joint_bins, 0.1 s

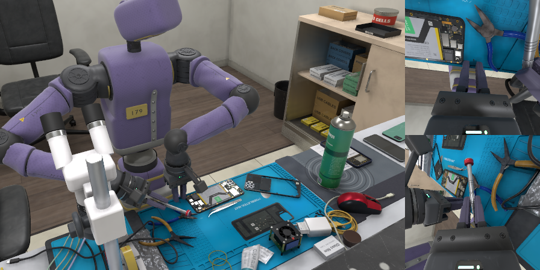R joints 66 65 -85 122 79 -23 -148, 353 -62 56, 33 75 -57, 44 -66 -61, 7. L joints 93 19 -104 109 -101 77 93, 317 3 24, 1 1 -100, 4 -100 -1, 12. Torso joints 256. Camera 967 -290 666, -74 41 -53, 49 87 1

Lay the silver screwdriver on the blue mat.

124 118 135 134 86 103 160 0 132 134 131 134 132 131 127 149 128
